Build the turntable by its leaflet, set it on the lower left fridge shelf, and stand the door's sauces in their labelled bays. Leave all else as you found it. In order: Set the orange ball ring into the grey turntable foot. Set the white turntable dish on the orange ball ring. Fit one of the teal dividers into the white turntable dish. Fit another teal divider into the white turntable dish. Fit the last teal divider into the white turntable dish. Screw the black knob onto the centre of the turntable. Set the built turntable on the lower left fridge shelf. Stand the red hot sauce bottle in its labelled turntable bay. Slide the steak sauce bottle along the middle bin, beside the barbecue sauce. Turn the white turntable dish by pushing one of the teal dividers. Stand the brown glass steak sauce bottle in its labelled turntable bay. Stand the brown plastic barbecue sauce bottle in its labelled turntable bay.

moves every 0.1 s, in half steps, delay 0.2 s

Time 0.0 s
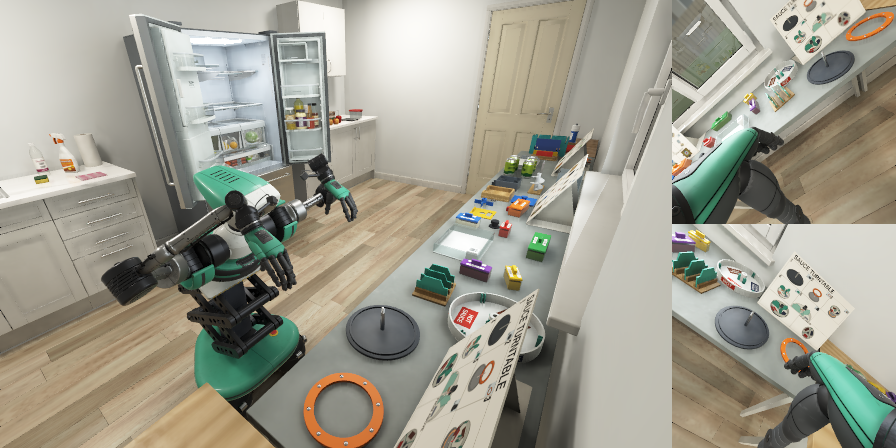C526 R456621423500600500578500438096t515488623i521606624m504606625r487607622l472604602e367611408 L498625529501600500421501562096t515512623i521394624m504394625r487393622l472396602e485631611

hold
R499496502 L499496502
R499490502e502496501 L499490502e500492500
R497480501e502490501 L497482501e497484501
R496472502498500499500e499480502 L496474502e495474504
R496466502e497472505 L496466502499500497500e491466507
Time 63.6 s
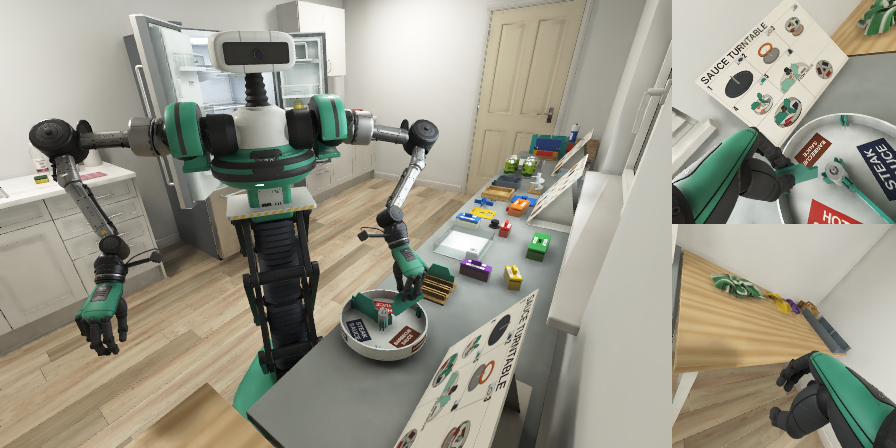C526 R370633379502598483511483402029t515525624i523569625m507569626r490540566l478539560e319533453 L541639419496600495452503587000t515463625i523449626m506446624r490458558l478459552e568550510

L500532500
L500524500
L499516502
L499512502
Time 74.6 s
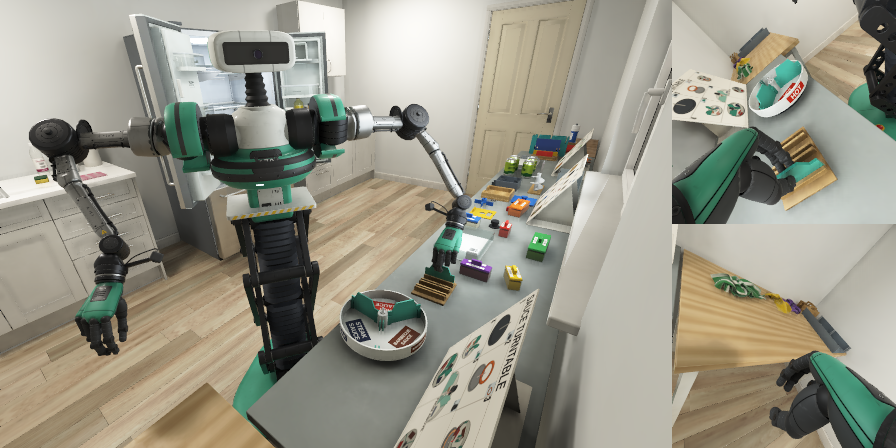C526 R370633379502598483511483402029t515525624i523569625m507569626r490540566l478539560e319532453 L582650469500600501561499579006t515464625i524445626m506442625r490460566l478461560e564539530

Lt500500499i500502499m500505500
Lt500494498i499504499m500501499r500500499
L500498500t500490496i499505498m500501498r500500497l501500497
L501484498
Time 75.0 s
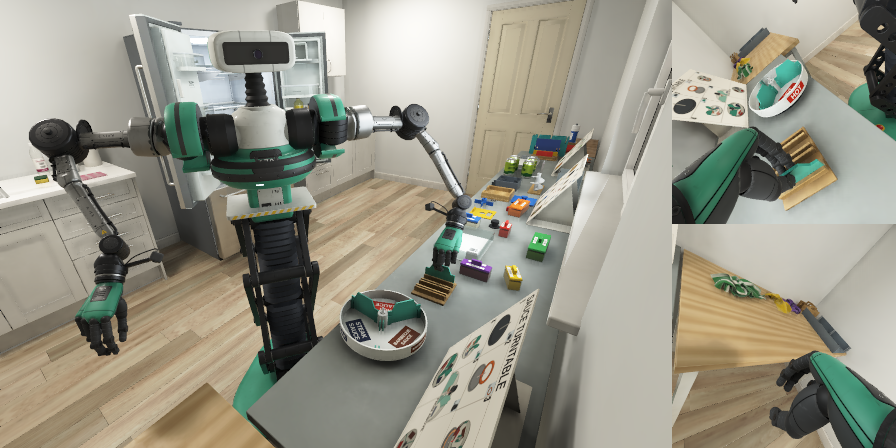C526 R370633379502598483511483402029t515525624i523569625m507569626r490540566l478539560e319532453 L582650469500600500561500579002t515464625i524447626m506447626r490460566l478461560e564539530

L500468500t501491497r500500497
L498458499t501492498i498506499m499503499r500500497l500500498
L492454493501502498500i498506498l500500498
L479444481501508498500r500500497l500499498
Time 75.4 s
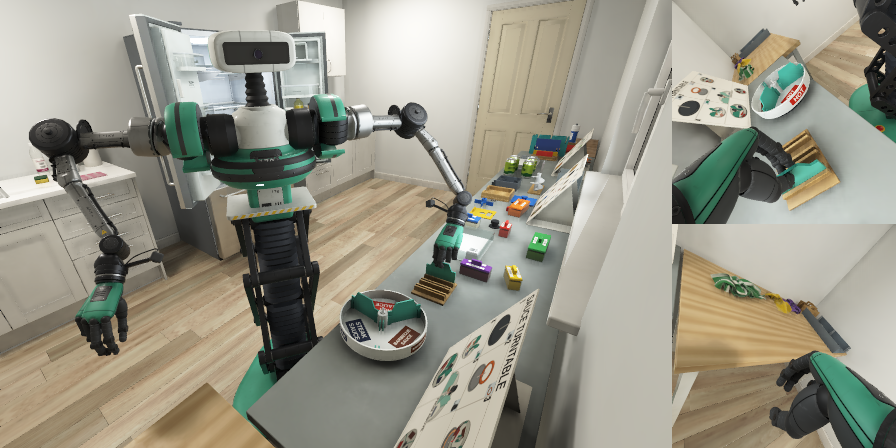C526 R370633378502598483511483402029t515525624i523569625m507569626r490540566l478539560e319532453 L582645469500600500561500580000t515461624i525447626m507446625r490460563l479461557e563538533

L463434464499512497500
L447438448500518496500m500504498r500499498l500499498
L437446434500522496500
L427458426501526498500e511506481
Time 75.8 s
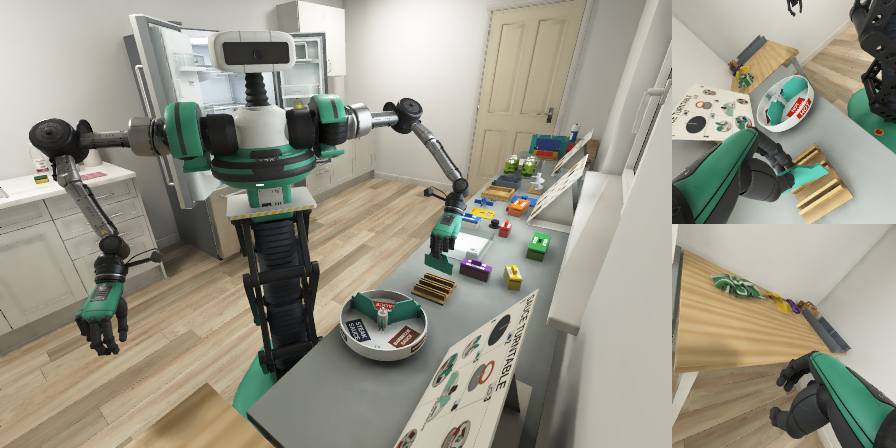C526 R370633379502598483511483402029t515525624i523569625m507569626r490540566l478539560e319532453 L577633464502600500565498576000t515462625i524448626m506445625r490460560l479460554e561535538

L424466424500528500500r500499499l500499499
L425472423498528499500
L424476424498528499500
L424476424500528500500
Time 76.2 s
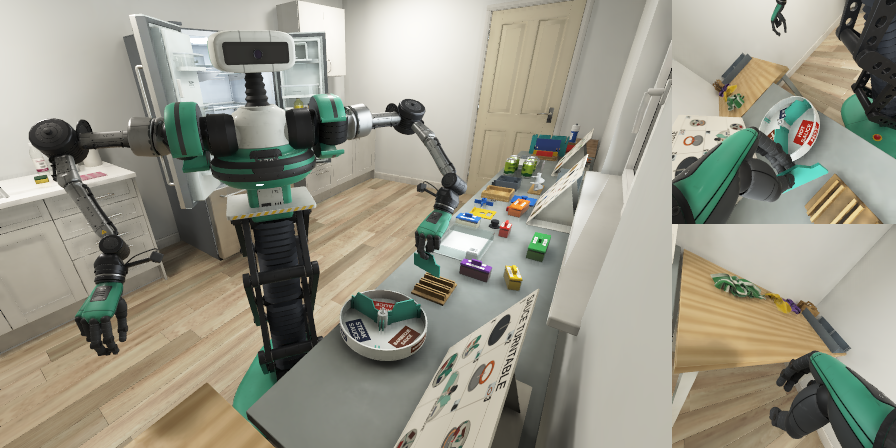C526 R370633379502598483511483402029t515525624i523569625m507569626r490540566l478539560e319532453 L561624448505600499579497562000t515462625i524448626m506445625r490459558l478459553e563535534

L423478422500528500500
L424484420500528500500
L424490420499528502500
L424496420499530502500
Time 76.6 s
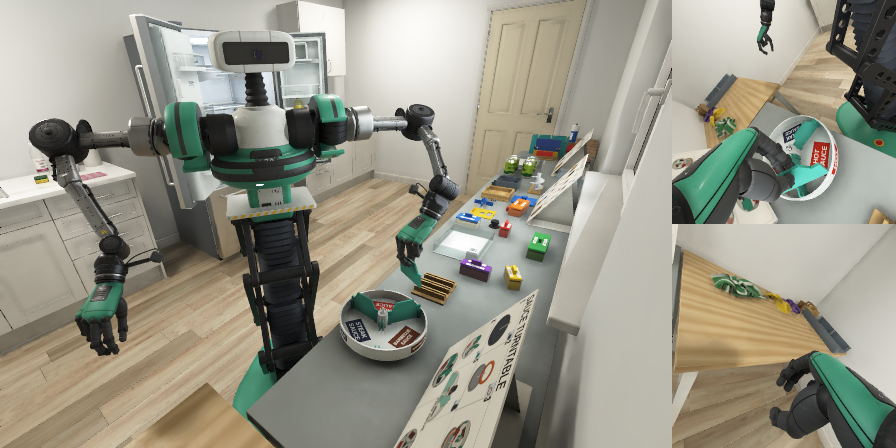C526 R370633379502598483511483402029t515525624i523569625m507569626r490540566l478539560e320532453 L545619432505600498590496544000t515462625i524448626m506445625r490459558l478458552e568538521

L426504421500532500500
L435514426500534500500e491520390
L445522432500536500500e483514392
L459524443497538501500e477516405
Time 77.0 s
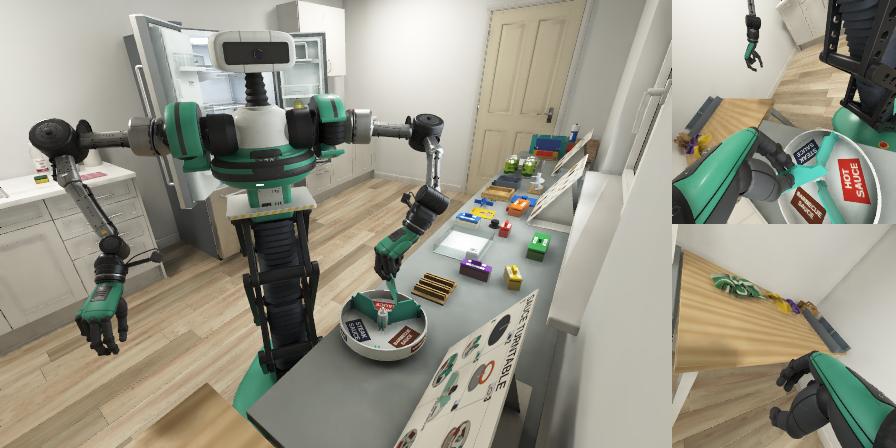C526 R370633379502598483511483402029t515525624i523569625m507569626r490540566l478539560e320532453 L529619415505600498597496522000t515462625i524448626m506445625r490459558l478458552e569543499

L472524458497538501500e475522425
L484522472500536500500
L493520480502532501500t503491498i499504499r500499499
L499520486503528502500
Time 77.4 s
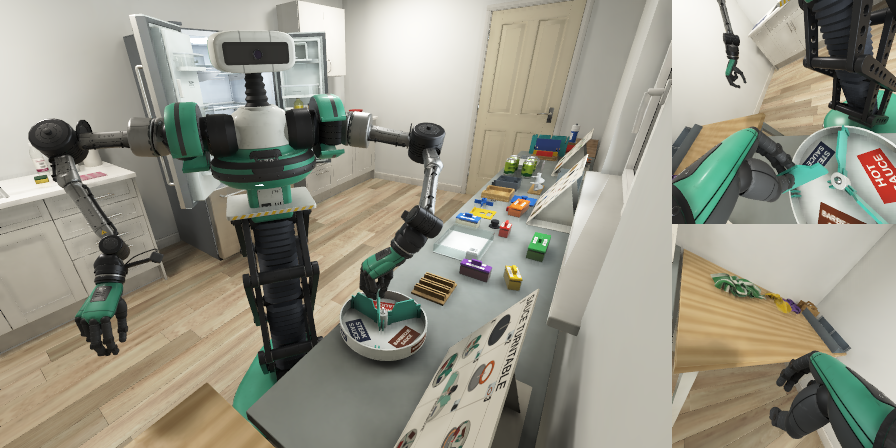C526 R370633378502598483511483402029t515525624i523569625m507569626r490540566l478539560e319533453 L521625404504600496600496494000t515462625i524448626m506445625r490459558l478458552e565547479

L502520489504522505500
L501522494505514503500t502492497i498506498
L502522497
L503516499500502500500
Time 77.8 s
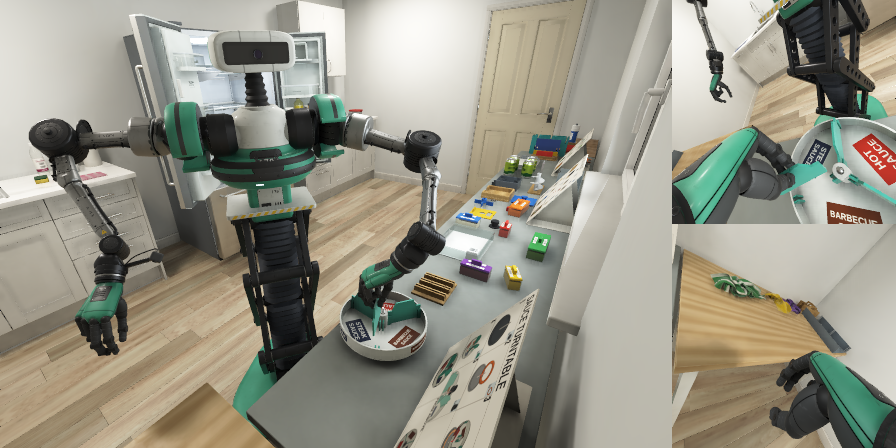C526 R370633378502598483511483402029t515525624i523569625m507569626r490540566l478539560e319532453 L520629401501600499597499475000t516461625i524447626m506445625r490458557l478458552e560551469

L502508501
L502502501500500500500
hold
hold
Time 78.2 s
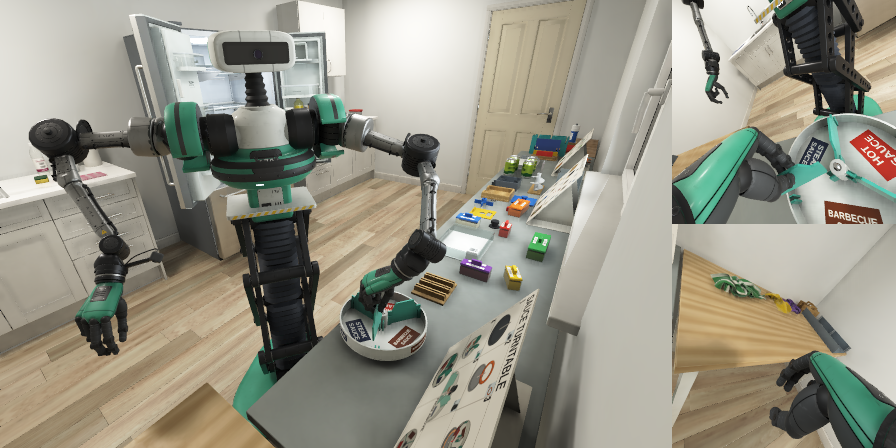C526 R370633379502598483511483402029t515525624i523569625m507569626r490540566l478539560e319532453 L521632401501600500596499473000t516462625i524447626m506446625r490458557l478458552e558553467

hold
L504502498503496502500
L507504497507492504500
L508508498507490504500
L508510498506492501500
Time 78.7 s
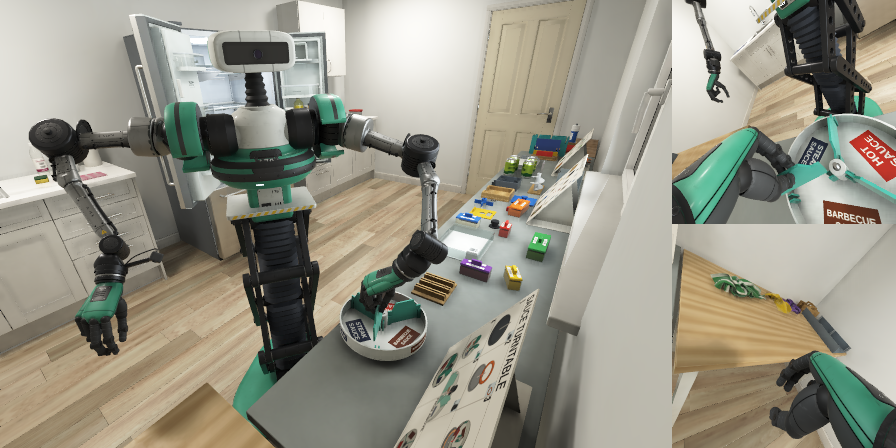C526 R370633379502598483511483402029t515525624i523569625m507569626r490540566l478539560e319532453 L521633400500600502597500475000t516462625i524447626m506446625r490458557l478458552e558553467

L505512499504494500500
L502514501502498501500
L500516500
L500518500
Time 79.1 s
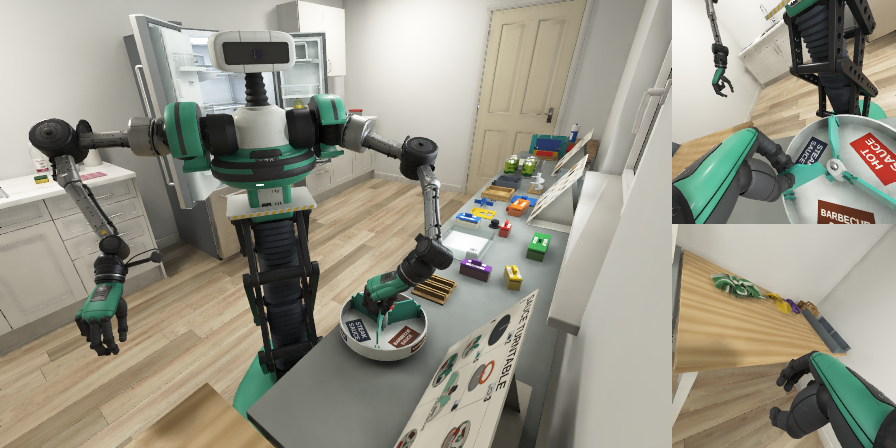C526 R370633378502598483511483402029t515525624i523569625m507569626r490540566l478539560e319532453 L522635400498600505598503481000t516462625i524447626m506446625r490458557l478458552e557555465

L500528500
L502536501
L502534501e490510489
L500526500
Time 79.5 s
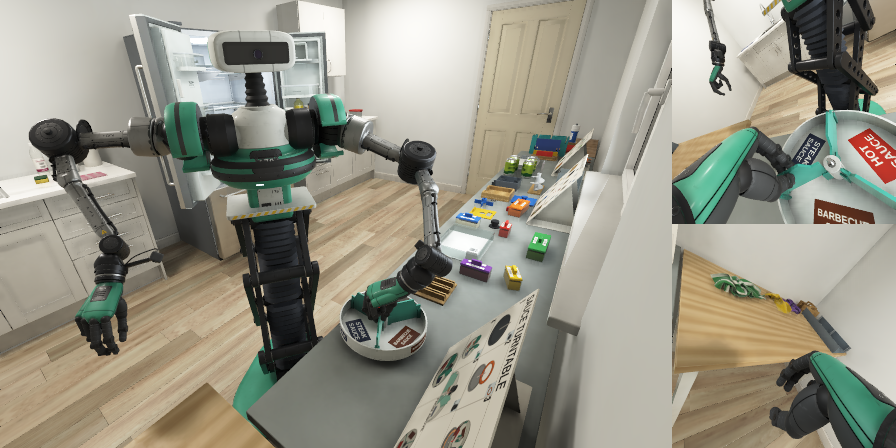C526 R370633379502598483511483402029t515525624i523569625m507569626r490540566l478539560e319532453 L522640400498600505598503480000t516462625i524447626m506446625r490458557l478458552e555557464

L500514500
L501508503
L500502500
L500500500
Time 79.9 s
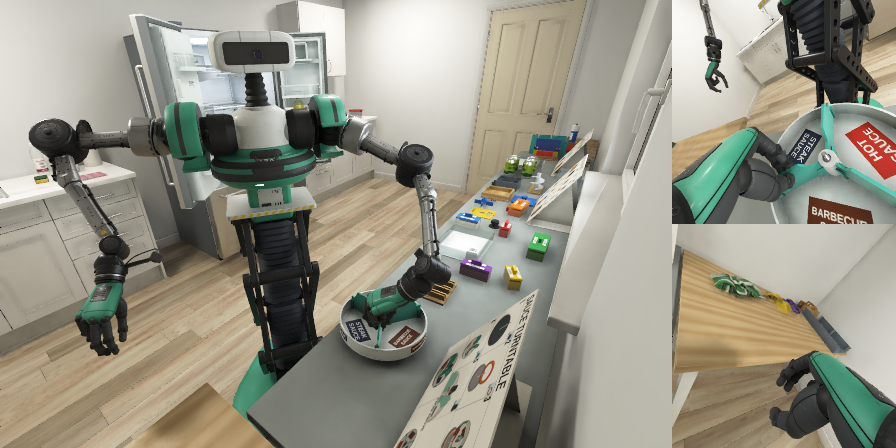C526 R370633378502598483511483402029t515525624i523569625m507569626r490540566l478539560e319533453 L523645400498600505598503480000t516462625i524447626m506446625r490458557l478458552e553559463

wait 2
Lt500496499i499503499m500502499
Lt500501500i500501500m500501500
Li500499500m500499500
Lt500501500i500498500m500498500
Lt500502500i500497500m500497500
Lt500503500i500497500m500497500
Lt500508500i500487501m500492500r500502502l500500502
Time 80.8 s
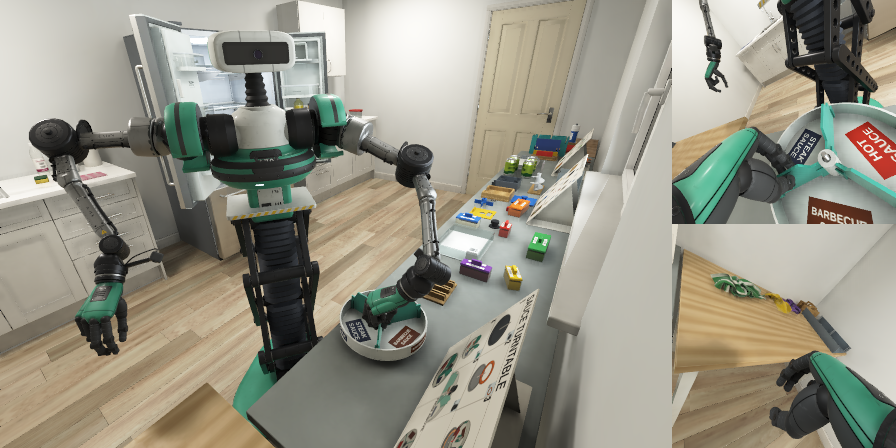C526 R370633379502598483511483402029t515525624i523569625m507569626r490540566l478539560e319532453 L523645400498600505598503480003t515464625i524446626m506445625r490458557l478458552e553559463

Lt500506500i500489500r500501504l501502505
Li500494499
Lr500500502l500500503
Li500501499r500500502l500500502
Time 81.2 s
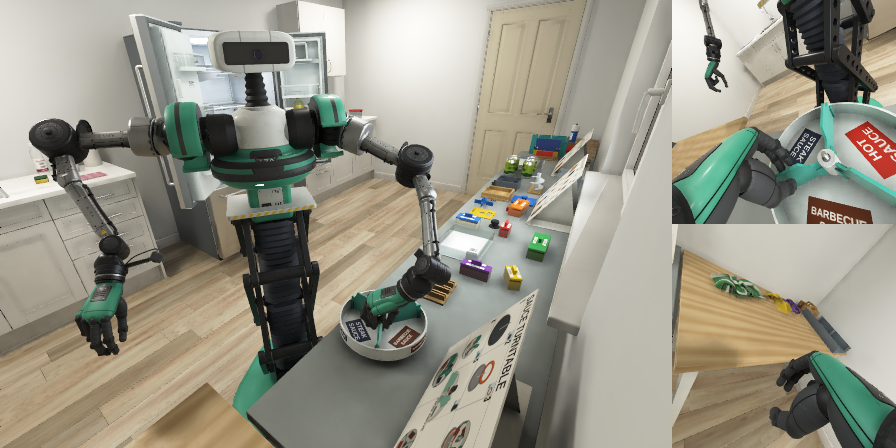C526 R370633379502598483511483402029t515525624i523569625m507569626r490540566l478539560e319532453 L523645400498600505598503480019t515470625i524435627m506437625r490459559l478459554e553560463

hold
L500488500r500500502
L500468500r500500502l500500501
L500452500
L499442502498498499500r500500502l500501501
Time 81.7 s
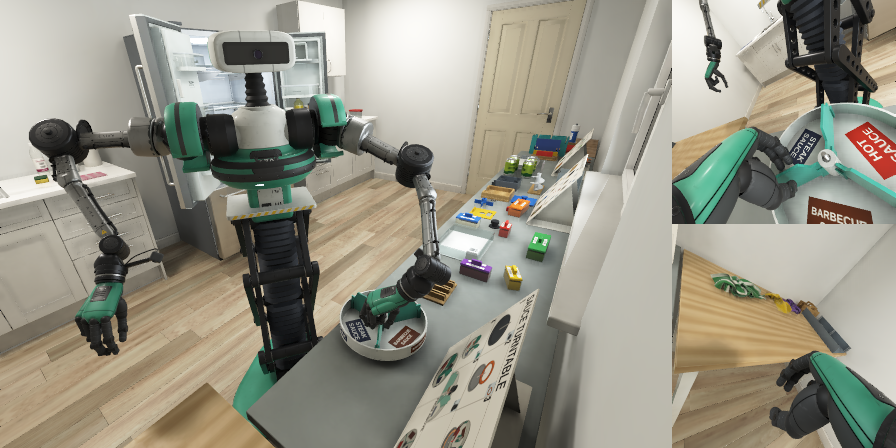C526 R370633378502598483511483402029t515525624i523569625m507569626r490540566l478539560e319533453 L522644400498600505598503480021t515471625i524436625m506436625r490459563l478460558e554559463

L498442499
L500450500500500500500r500501501
L500466500502502501500l501500500
hold
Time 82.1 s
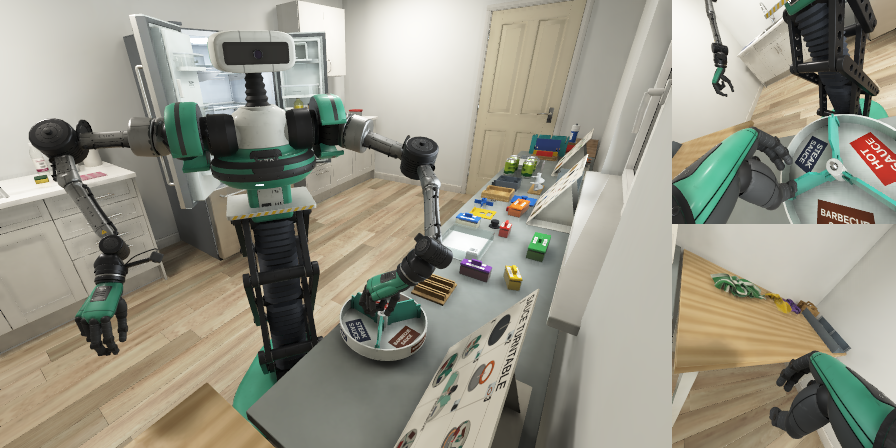C526 R370633379502598483511483402029t515525624i523569625m507569626r490540566l478539560e319532453 L522633400499600504598502481021t515471625i524436625m506436625r490459565l478461560e557554467

hold
hold
hold
hold
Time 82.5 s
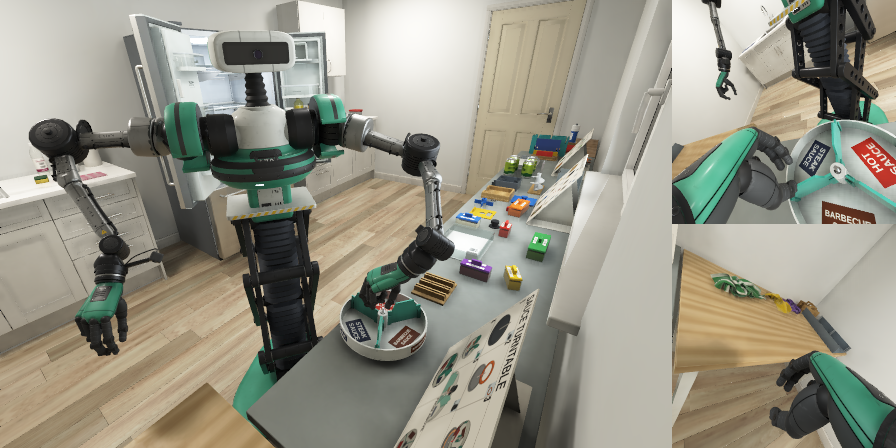C526 R370633378502598483511483402029t515525624i523569625m507569626r490540566l478539560e319532453 L522629400498600505598502480021t515471625i524436625m506436625r490460566l479461560e558553467

B498504499
B494510499
B489517499
B484523499
R505494508499500502500 B480530498
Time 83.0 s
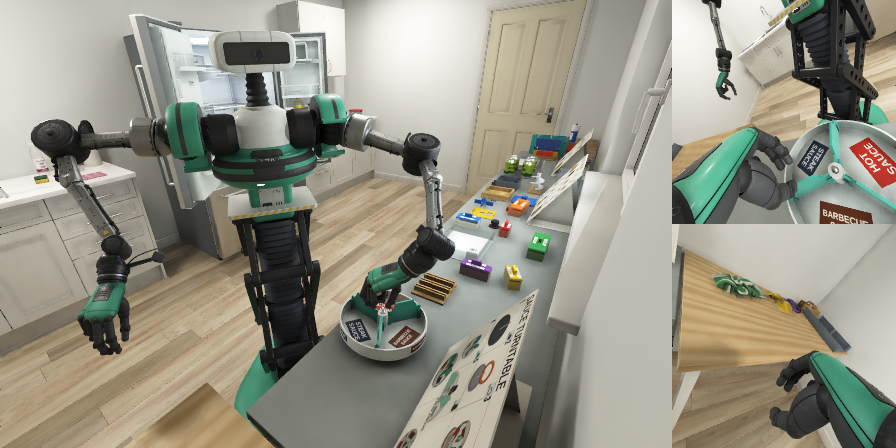C526 R371634380503599483511483402029t515525624i523569625m507569626r490540566l478539560e321532455 L524629401499600505598502480021t515471625i524436625m506436625r490460566l479461560e559553468

B478535498
B476538498
B474539498
B472541498
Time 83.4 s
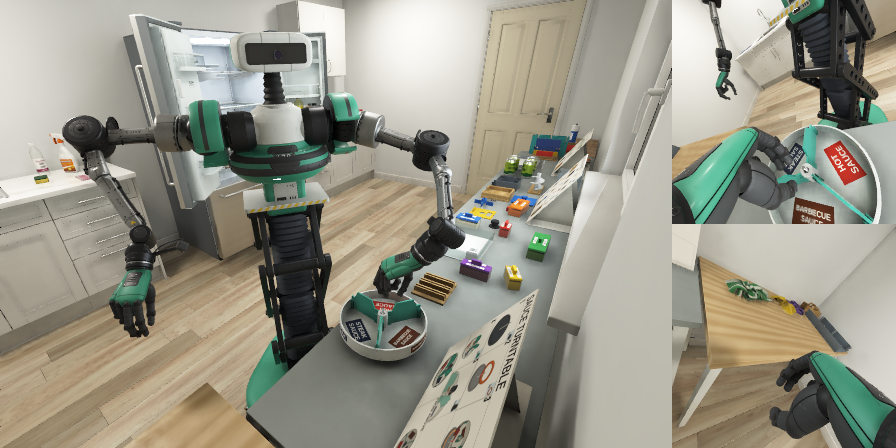C526 R381633393502598483510483402029t515525624i523569625m507569626r490540566l478539560e330532466 L534629414499600505598502480021t515471625i524436625m506436625r490460566l479461560e569553479

B473541498
L501498503 B474540498
Le500492496 B476537498
B478533498
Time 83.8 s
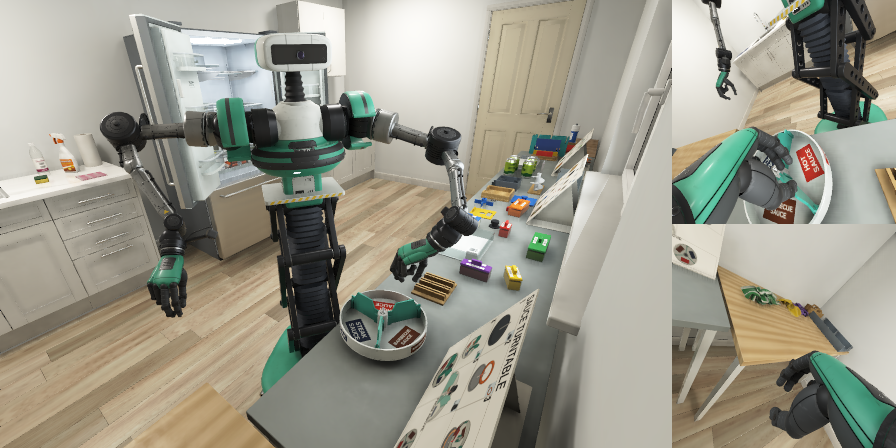C526 R394633410502598483510483402029t515525624i523569625m507569626r490540566l478539560e343533483 L547629429498600505598502479021t515471625i524436625m506436625r490460566l479461560e582553494

B481528498
B485522498
B490516499
B494509500
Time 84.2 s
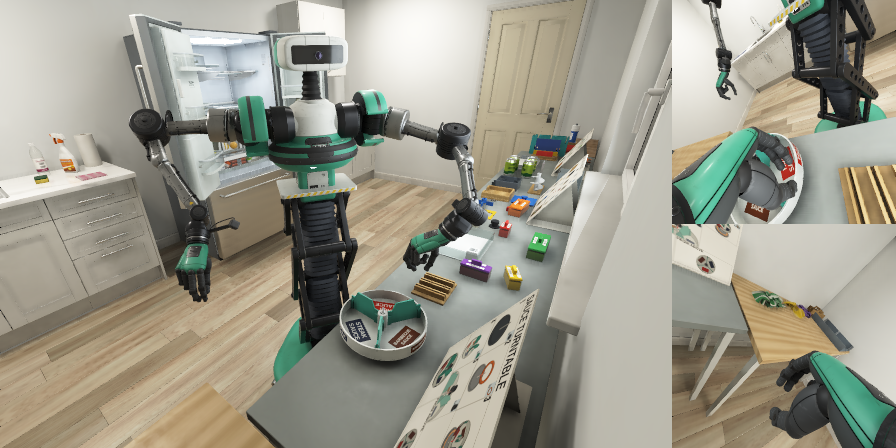C526 R405633423501598483509482402029t515525624i523569625m507569626r490540566l478539560e354533496 L558629442498600505598503478021t515471625i524436625m506436625r490460566l479461560e593552506

hold
hold
hold
hold
